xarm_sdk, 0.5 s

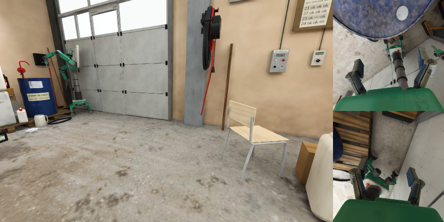R 196 -467 708, 3 -5 -100, -87 -50 0, 91. L 544 42 1252, 0 0 -100, 0 -100 0, 116. Base. Camera 325 4563 1068, -58 -78 -25, -80 60 0
right.set_servo_cartesian([195.6, -467.4, 707.8, -179.8, -3.6, -60.0])
right.set_gripper_position(669)
left.set_servo_cartesian([544.5, 41.5, 1251.8, -179.9, 0.1, 0.0])
left.set_gripper_position(850)
base.move(0.0, 0.0, 0.0)

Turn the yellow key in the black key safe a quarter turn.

right.set_servo_cartesian([273.6, -533.2, 787.8, -180.2, -19.9, -60.3])
right.set_gripper_position(585)
left.set_servo_cartesian([544.3, 41.6, 1252.0, -179.9, 0.1, 0.0])
base.move(0.1, 0.0, 0.0)
